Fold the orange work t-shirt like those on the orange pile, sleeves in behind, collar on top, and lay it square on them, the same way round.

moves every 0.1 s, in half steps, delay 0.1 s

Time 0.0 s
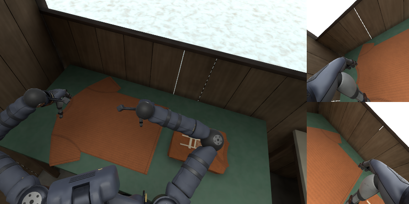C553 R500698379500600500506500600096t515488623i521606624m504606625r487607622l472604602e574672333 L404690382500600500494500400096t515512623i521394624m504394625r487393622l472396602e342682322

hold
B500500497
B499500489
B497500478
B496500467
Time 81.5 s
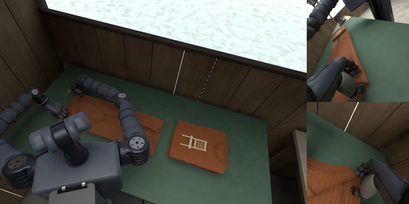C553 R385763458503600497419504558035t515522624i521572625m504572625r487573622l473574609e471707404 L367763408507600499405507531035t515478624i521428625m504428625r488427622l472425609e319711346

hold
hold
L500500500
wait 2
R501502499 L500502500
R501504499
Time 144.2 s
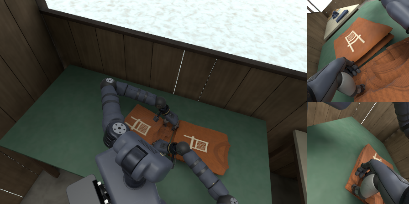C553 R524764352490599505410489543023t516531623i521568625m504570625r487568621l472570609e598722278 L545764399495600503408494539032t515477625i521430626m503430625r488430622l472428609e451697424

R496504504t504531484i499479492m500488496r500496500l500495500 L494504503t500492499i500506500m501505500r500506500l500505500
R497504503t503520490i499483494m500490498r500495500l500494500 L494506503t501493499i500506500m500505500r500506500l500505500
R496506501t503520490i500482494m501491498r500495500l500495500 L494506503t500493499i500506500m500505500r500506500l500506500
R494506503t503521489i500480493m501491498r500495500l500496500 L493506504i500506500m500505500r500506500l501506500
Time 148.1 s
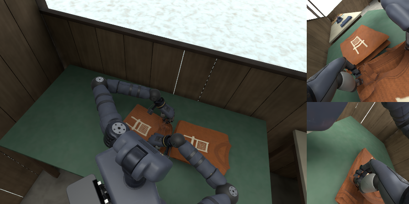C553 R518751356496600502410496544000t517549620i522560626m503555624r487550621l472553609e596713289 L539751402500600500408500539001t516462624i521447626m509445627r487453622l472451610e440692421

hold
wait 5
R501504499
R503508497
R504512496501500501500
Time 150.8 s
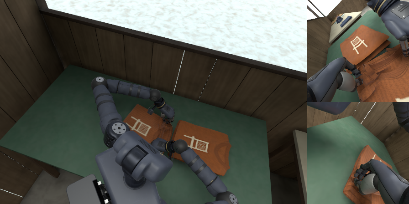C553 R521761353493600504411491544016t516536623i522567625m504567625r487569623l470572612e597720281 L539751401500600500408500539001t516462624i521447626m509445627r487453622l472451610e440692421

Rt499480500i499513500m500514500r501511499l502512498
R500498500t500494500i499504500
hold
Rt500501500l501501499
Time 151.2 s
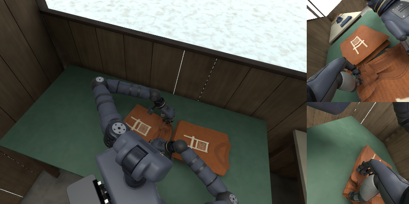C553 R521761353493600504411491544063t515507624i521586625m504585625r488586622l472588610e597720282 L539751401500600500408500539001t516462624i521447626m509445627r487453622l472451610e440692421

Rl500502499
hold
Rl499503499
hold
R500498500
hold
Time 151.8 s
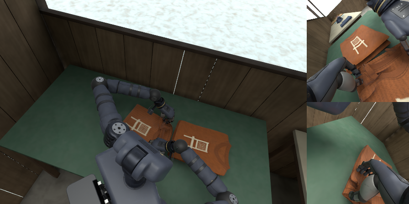C553 R521761353493600504411491544062t515508624i521586625m504586625r488586622l473586610e597720282 L539751401500600500408500539001t516462624i521447626m509445627r487453622l472451610e440692421

hold
R501498499
R501498499499500501500
hold
R499498499
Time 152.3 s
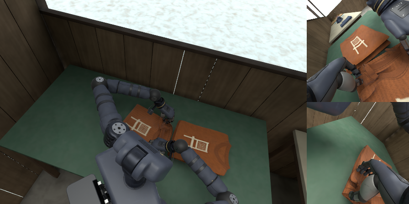C553 R521760353492600504411491544062t515508624i521586625m504586625r488586622l473586610e597720281 L539751401500600500408500539001t516462624i521447626m509445627r487453622l472451610e440692421

hold
hold
hold
R500498500
hold
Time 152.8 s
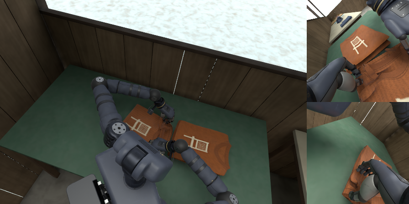C553 R521760353492600503411491544062t515508624i521586625m504586625r488586622l473586610e597720282 L539751401500600500408500539001t516462624i521447626m509445627r487453622l472451610e440692421

R500498500
hold
R501498499
hold
R500498500
R500498500
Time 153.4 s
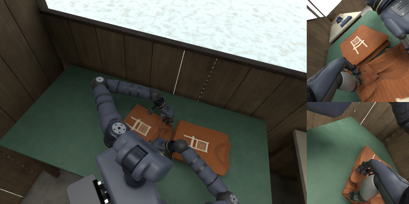C553 R521760353492600503411491544062t515508624i521586625m504586625r488586622l473586610e597720281 L539751401500600500408500539001t516462624i521447626m509445627r487453622l472451610e440692421

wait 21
R500502500
R500506500
R501510501500498500500
R501510501
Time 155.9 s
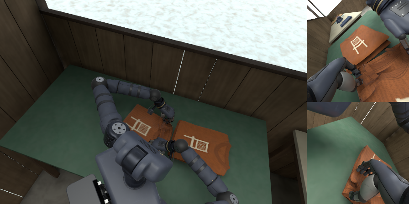C553 R521760353492600503411491544062t515508624i521586625m504586625r488586622l473586610e597720281 L539751401500600500408500539001t516462624i521447626m509445627r487453622l472451610e440692421

R501512501
R501512501
R501508501
R501506501
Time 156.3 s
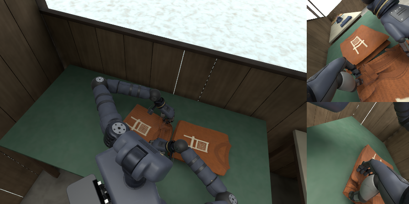C553 R522763354492600503410491543062t515508624i521586625m504586625r488586622l473586610e596721281 L539751401500600500408500539001t516462624i521447626m509445627r487453622l472451610e440692421

hold
hold
R500500500
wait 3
R500502500
R500504500
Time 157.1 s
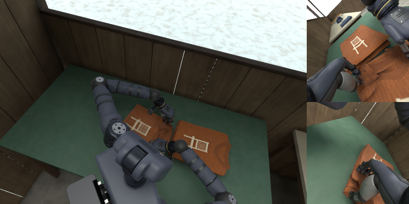C553 R522763354492600503410491543062t515508624i521586625m504586625r488586622l473586610e596722281 L539751401500600500408500539001t516462624i521447626m509445627r487453622l472451610e440692421

R500504500i501500500
R500504500
R500504500
R500504500
R500506500
Ri499499500
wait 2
R500506500t500501500m500500501
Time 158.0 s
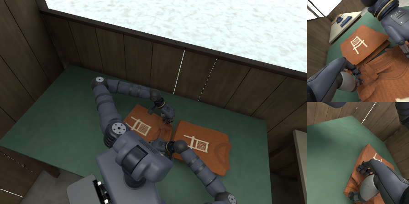C553 R522764354492600503410491543063t515508624i521586625m504586625r488586622l473586610e596722281 L539751401500600500408500539001t516462624i521447626m509445627r487453622l472451610e440692421

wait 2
Rt500506500i500495500m500495500r500495500l500499499
R499506501l500499499
R494506503i500495500m500494499r500495500l500500499
R494506503t500505500i500495500m500494500r500495500l499503498
R494506503t500505500i500495500m500495500r500495500
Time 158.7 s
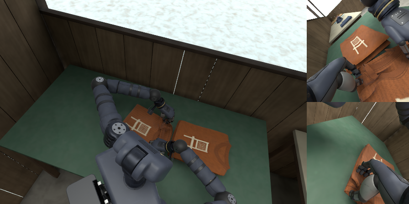C553 R521764354492600503410491543055t515511624i521582625m504581625r488581622l474582611e596722282 L539751401500600500408500539001t516462624i521447626m509445627r487453622l472451610e440692421

R494506503t500505500i500495500m500495500r500495500l499504498
R494506503t500505500i500495500m500495500r500495500l499508498
R494506503t500505500i500495500m500495500r500495500
R494506503i500495500m500495500r500495500
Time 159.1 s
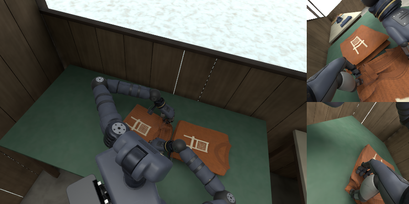C553 R520764355492600504410491543047t515514624i521577625m504576625r488576622l473584611e595722283 L539751401500600500408500539001t516462624i521447626m509445627r487453622l472451610e440692421

R494506503t500505500i500495500m500495500r500495500
R494506503i500495500m500495500r500495500
R494508503t500504500i500495500m500495500r500494500
R496508501t501504500i500495500m500495500r500494500
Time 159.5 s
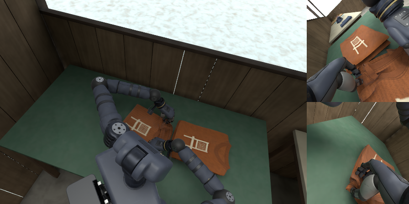C553 R519764356492600504410491543037t514518624i521571625m504570625r488569622l473590609e594722284 L539751401500600500408500539001t516462624i521447626m509445627r487453622l472451610e440692421

R496506501t501504500i500495500m500495500r500494500
R494508503t501504500i500494500m500495500r500494500
R494508503t500504500i500494500m500495500r500494500
R496506501t500505500i500494500m500495500r500494499
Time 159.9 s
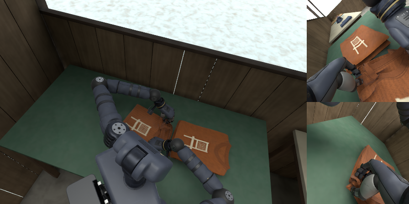C553 R517764356492600504410491543030t515520624i521566626m504565625r488563622l473590609e594723285 L539751401500600500408500539001t516462624i521447626m509445627r487453622l472451610e440692421

R496508501t500505500i500494500m500495500r500494499
R497508503t500506500i500493500m500495500r500494499
R499508501t500506500i500493499m500495500r500495500
R500508500t500507500i500492499m500495500r500495500
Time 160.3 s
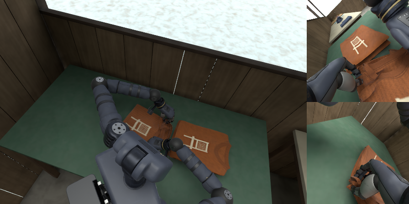C553 R516764357492600504410491543021t515523625i521560626m504559625r488556622l472590609e593723286 L539751401500600500408500539001t516462624i521447626m509445627r487453622l472451610e440692421

R500508500t500507499i500492499m500495500r500495500
Rt500503499m500495499r500494499
Ri500492498m500494499r500494499
Ri500498499m500494499
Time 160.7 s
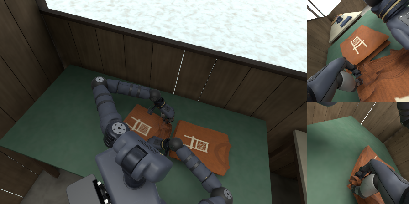C553 R515764357491600504410491543015t515525625i521554626m504555626r488552622l472590609e593723287 L539751401500600500408500539001t516462624i521447626m509445627r487453622l472451610e440692421

R504508499r500496499
Rt501513498i499494498m500498499
Rt503530491i498484494m500493496l500499500
Rt505544480i497476488m501489493l500498501
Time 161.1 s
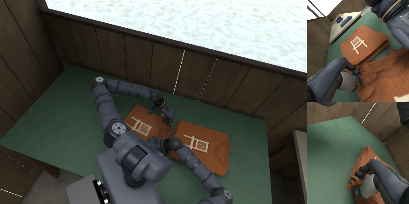C553 R515764357492600504410491543014t515524625i522553626m504553626r487549622l472590609e593723287 L539751401500600500408500539001t516462624i521447626m509445627r487453622l472451610e440692421

Rt506545477i497474486m501487493r502493497l500498501
Rl500497501
R501508499i497475487l501499500
Rt506543477i497474486m500488494
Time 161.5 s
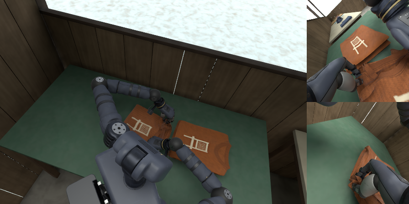C553 R516764357492600504410491543005t515530624i521550625m505550624r488549622l472588610e593723286 L539751401500600500408500539001t516462624i521447626m509445627r487453622l472451610e440692421

Rt506544477i497473486m501487494
hold
Ri497473485
Rt506546476m502487494
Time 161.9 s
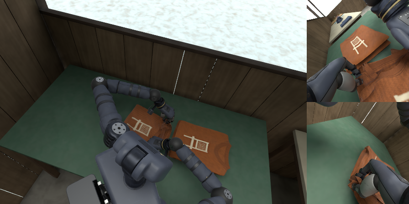C553 R516764357492600504410491543004t515530624i521549625m504549624r488548622l473585610e593723286 L539751401500600500408500539001t516462624i521447626m509445627r487453622l472451610e440692421

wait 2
Rt506547475
hold
R503506500m502487493 L499498501
R500502500 L499496501
R497496503499500499500m502487493 L497492503
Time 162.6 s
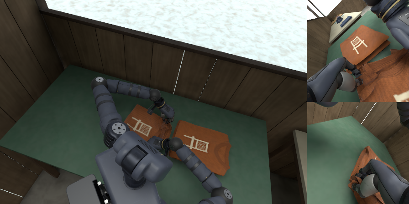C553 R516763357492600504410491543004t515529624i521549625m504548625r488547621l473585610e593722287 L539751401500600500408500539001t516462624i521447626m509445627r487453622l472451610e440692421

R494490503 L496488504
R491484502499500499500 L493486504
R490478504 L491484505
R490474507500500497500 L490482507
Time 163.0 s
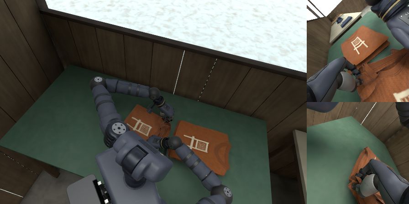C553 R514761358493600503410492543004t515530624i521549625m504548625r488546621l473585610e593721288 L538748402500600500408500540001t516462624i521447626m509445627r487453622l472451610e438692420

R490470507 L490480507
R488468505499500499500 L490480504
R488468505 L488480505
R487468507499500499500e496472520 L490478507
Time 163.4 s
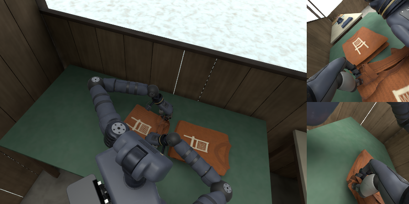C553 R512754359494600503410494543004t515530624i521549625m504548625r488546621l473585610e592717292 L535744404500600500408500539001t516462624i521447626m509445627r487453622l472451610e436691419

R486468505e499456523 L490478507500502500500
R487468507500500497500e501450521 L487478507
R487468507e496462520 L488478508
R488470505499500499500e494474517 L490480507
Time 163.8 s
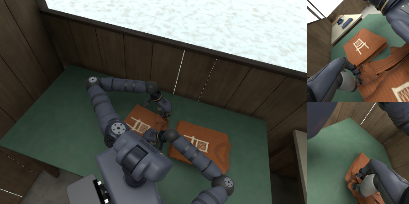C553 R509747361496600502410495542004t515530624i521549625m504548625r488546621l473585610e591709297 L533739405500600500408500540001t516462624i521447626m509445627r487453622l472451610e433689418

R490472504e495470515 L491482505
R490474504499500499500e497464514 L493482504
R491478502e497466511 L493484504
R493480504e498472507 L493486504
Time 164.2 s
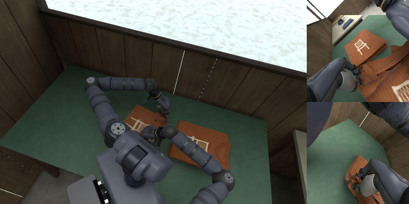C553 R507741362497600501410496542004t515530624i521549625m504548625r488546621l473585610e590702300 L531735406500600500408500540001t516462624i521447626m509445627r487453622l472451610e431689417

R494484503501500499500 L494490503
R496488501 L497494503
L499496501
hold
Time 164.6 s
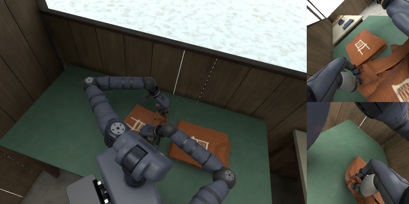C553 R506738362497600502409497542004t515530624i521549625m504548625r488546621l473585610e590698302 L530733407500600500408500540001t516462624i521447626m509445627r487453622l472451610e430688416

hold
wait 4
R500500500499500499500
hold
hold
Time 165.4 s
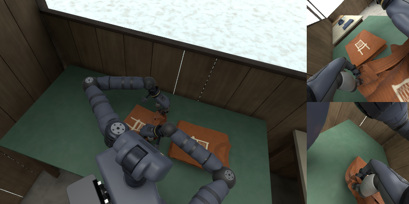C553 R506738362498600501409497542004t515530624i521549625m504548625r488546621l473586610e589698302 L530733407500600500408500540001t516462624i521447626m509445627r487453622l472451610e430688416

hold
hold
R500496500e501488501 L499498501
R499492501e500480503 L497494503
R496490501e498474504 L497490503
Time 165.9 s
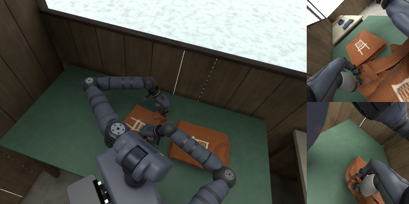C553 R506738362498600501409498542004t515530624i521549625m504548625r488546621l473586610e589697302 L530733407500600500408500540001t516462624i521447626m509445627r487453622l472451610e430689416

R496490501e497476503 L496490501
R496492501500498500500e496486504 L496490501e494496497
R497488503 L494488503
R497488503 L494490503500498500500
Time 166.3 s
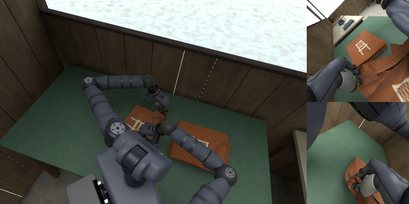C553 R505736363498600501409498542004t515530624i521549625m504548625r488546621l473586610e589692303 L529731408500600500408500540001t516462624i521447626m509445627r487453622l472451610e429687415

R496484504499500499500 L496486504
R494486503499498499500e493484510 L494486503
R496484504e494474505 L493484504
R497484503e496474504 L494484505
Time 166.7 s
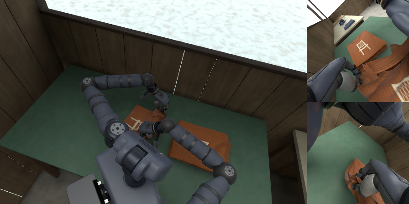C553 R504733364498600500409498541004t515530624i521549625m504548625r488546621l473586610e588690304 L527728409500600500408500539001t516462624i521447626m509445627r487453622l472451610e428688415

R497484503500498497500e494474505 L496484504e497506497
R496482504e491468505 L496482504500498500500
R496480504500498500500e493472504 L493482504
R496480504e494474503 L491480505
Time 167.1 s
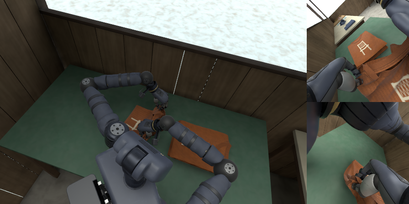C553 R503729365499600500408499540004t515530624i521549625m504548625r488545621l473586610e587684305 L526725410500600500408500539001t516462624i521447626m509445627r487453622l472451610e427688414

R497480503500498500500e493474504 L493480504
R497480503499498499500e491470502 L494480505
R498478504e491472502 L494478505500498500500
R497478506e491476502 L494478505
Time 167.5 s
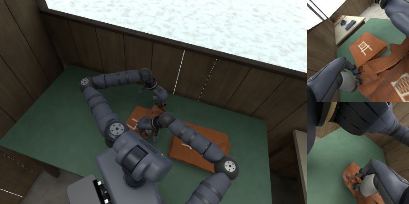C553 R503725365500600500408500538004t515530624i521549625m504548625r488545621l473586610e585678306 L525720411500600500408500538001t516462624i521447626m509445627r487453622l472451610e427687414

R498476504501498499500e491476502 L496476504
R499476501e492472500 L496478504501498501500
R500476503500498500500e492472500 L496476504
R498476504e492474500 L496476504
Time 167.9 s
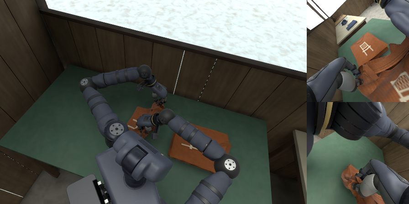C553 R502720366500600500407500537004t515530624i521549625m504548625r488545621l473586610e583672306 L523715412500600500407500537001t516462624i521447626m509445627r487453622l472451610e427688414

R500476503500498500500e492476500 L497476506
R500474503500498500500e493478498 L498476504500498500500
R503474503500498500500e492474497 L500474503
R503474503e492474497 L499474501
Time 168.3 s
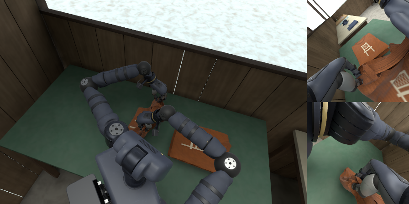C553 R502714367500600500407500536004t515530624i521549625m504548625r488545621l473586610e582667306 L523710414500600500407500536001t516462624i521447626m509445627r487453622l472451610e427688414

R503474503500498500500e493478495 L497472503
R504472502e493478495 L498472504500498500500
R504474502500498500500e493478495 L500474506
R506474503e493478495 L500474506
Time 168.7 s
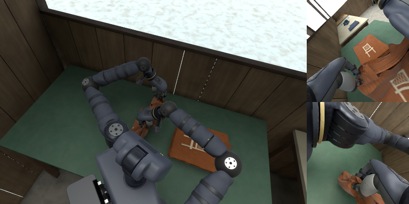C553 R503709368500600500406500535004t515530624i521549625m504548625r488545621l473586610e580662305 L522704415500600500406500535001t516462624i521447626m509445627r487453622l472451610e429688415

R504474502e493478495 L500474503500498500500
R506474500499498499500e493480495 L500472503
R506474500e492478494 L500472503
R506476500e493478493 L499476501500498500500
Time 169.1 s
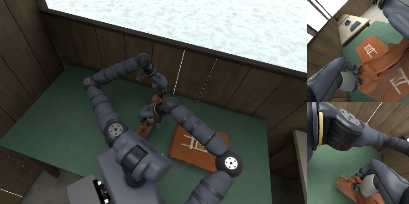C553 R504703369500600499406500533004t516530624i521549625m504548625r489545621l473586610e579657303 L522698416500600500406500534001t516462624i521447626m509445627r487453622l472451610e431687417

R506476500e495480491 L499476501
R506478500500498500500e497486494 L500476503
R507480499e499490496 L501478501
R507480499 L503478500
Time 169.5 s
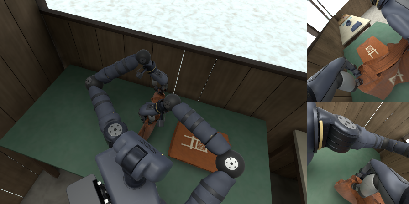C553 R505698369500600499405500533004t516530624i521549625m504548625r489545621l473586610e578653302 L522693416500600500406500533001t516462624i521447626m509445627r487453622l472451610e434687418

R509480498 L503480500500498500500
R509480498r500497498 L504480499
R510482496 L506480497
R512484495500498500500 L509482498
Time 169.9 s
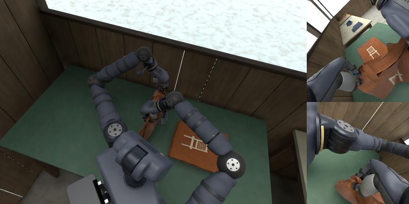C553 R507694368500600499405500533004t516530624i521549625m504548625r488545620l473586610e578652301 L523689416500600500405500532001t516462624i521447626m509445627r487453622l472451610e437687419

R513484496 L510484496
R511484498 L512484495
R510486496 L511484498501498501500
R512488495e500488489 L511484498
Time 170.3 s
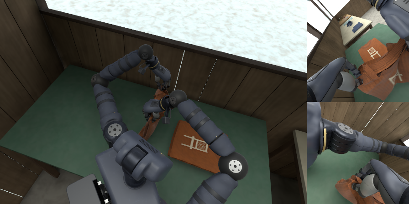C553 R510691368500600499405500532004t516530624i521549625m504548625r488545620l473586610e579652300 L525686416500600500405500532001t516462624i521447626m509445627r487453622l472451610e441686421

R513488496e499482487 L512486495
R513488496e499484487 L512488495
R512488495e500486489 L510488496
R510490496e500490492 L510488496
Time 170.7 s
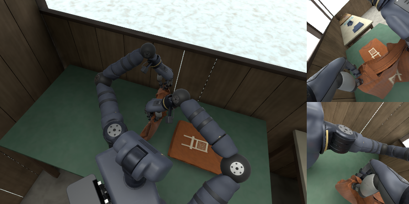C553 R512688367500600499405500532004t516530624i521549625m504548625r488545620l473586610e579649297 L528683415500600500405500531001t516462624i521447626m509445627r487453622l472451610e445685423

R510492496501498499500 L510488496
R510492496 L509490498
R507492496500500500500 L509492498
R506494497 L507494496
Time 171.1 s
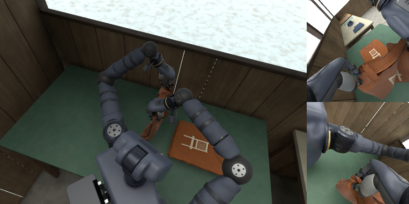C553 R514687366501600500405501531004t516530624i521549625m504548625r488545620l473586610e580648296 L530681414500600500405500532001t516462624i521447626m509445627r487453622l472451610e449684424

R506494497 L506494497
hold
L501498499
hold
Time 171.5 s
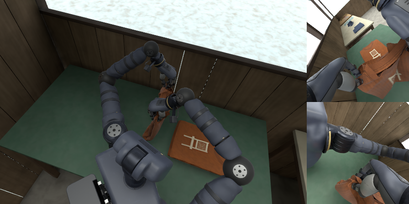C553 R515686366500600500405500531004t516530624i521550625m504548625r488545620l473586610e580648295 L531680414500600500405500531001t516462624i521447626m509445627r487453622l472451610e450684424

hold
hold
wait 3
R503500497 L503500497
R507500496 L507500496
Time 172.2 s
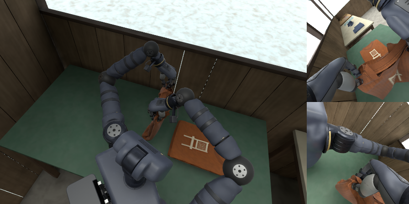C553 R515686366500600500405500531004t516530624i521550625m504548625r488545620l473586610e580648295 L531680414500600500405500531001t516462624i521447626m509445627r487453622l472451610e451684424

R512498495 L512498495
R512498495 L512498495
R512500495 L512500495499498499500
R512500495 L512500495
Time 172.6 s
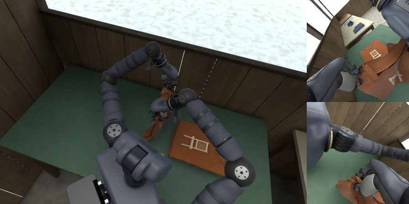C553 R517686365500600500405500531004t516530624i521550625m504548625r488545620l473586610e581648294 L533680413500600500405500531001t516462624i521447626m509445627r487453622l472451610e452684425

R513498493 L513500493
R516498494 L516498494
R516500494 L517500492
R516500494 L517500492
